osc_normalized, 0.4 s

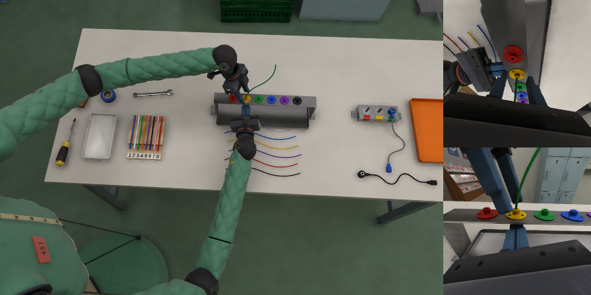R 935 126 881, 64 76 -10, 76 -60 25, 2. L 931 139 933, 19 -33 -92, 87 49 0, 40. Camera 464 -369 2114, 21 30 -93, 80 -60 -1

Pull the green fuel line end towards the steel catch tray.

[-0.004, -0.001, -0.032, -0.044, 0.033, 0.009, 1.00, -0.086, 0.150, 0.118, -0.199, -0.108, 0.000, 0.27]
